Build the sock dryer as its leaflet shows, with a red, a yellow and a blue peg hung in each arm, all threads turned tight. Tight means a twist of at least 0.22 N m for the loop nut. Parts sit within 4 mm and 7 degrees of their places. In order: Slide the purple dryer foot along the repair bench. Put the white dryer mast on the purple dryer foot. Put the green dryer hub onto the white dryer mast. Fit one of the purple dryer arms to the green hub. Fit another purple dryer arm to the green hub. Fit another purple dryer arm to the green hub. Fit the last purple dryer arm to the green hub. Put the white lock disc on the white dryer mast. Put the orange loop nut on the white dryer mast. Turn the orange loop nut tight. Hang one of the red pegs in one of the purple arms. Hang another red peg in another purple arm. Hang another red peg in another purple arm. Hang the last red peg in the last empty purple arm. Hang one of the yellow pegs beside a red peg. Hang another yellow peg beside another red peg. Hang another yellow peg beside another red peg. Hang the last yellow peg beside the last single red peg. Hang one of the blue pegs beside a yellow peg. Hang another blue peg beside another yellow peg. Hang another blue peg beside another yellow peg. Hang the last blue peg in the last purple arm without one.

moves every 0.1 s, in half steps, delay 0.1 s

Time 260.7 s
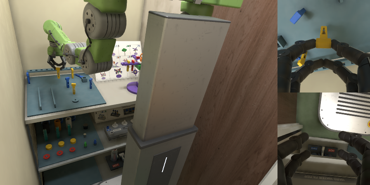C529 R544713484510598482421497439050t518467647i518533647m482533647r482467647e571607442 L390618522496598518402500480019t519517646i518482646m482495641r482505641e442570452

L625456546500492498500e554492517
L625456548500492498500e550492521
Re498500502 L625454548500492498500e547484524
L623454548500492498500
L623454546500494498500
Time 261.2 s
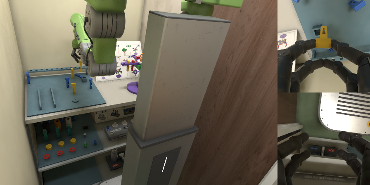C529 R544713484510598482421497439050t518467647i518533647m482533647r482467647e570607442 L423606535495598518404500472019t519517646i518482646m482495641r482505641e456567457

L623454548500494498500
L623456546500492500500
L623454546500492500500
L621454546500492498500
L621452546502492498500
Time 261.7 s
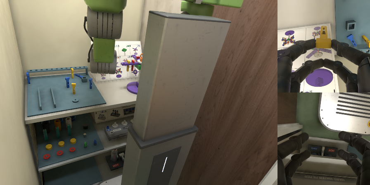C529 R544713484510598482421497439050t518467647i518533647m482533647r482467647e571607442 L455595548493598517406500466019t519517646i518482646m482495641r482505641e469560467

L621454546502492498500
L621454546502492500500
Re500502502 L619454546502492500500e559442546
L617456543502494498500
L610458540502494498500
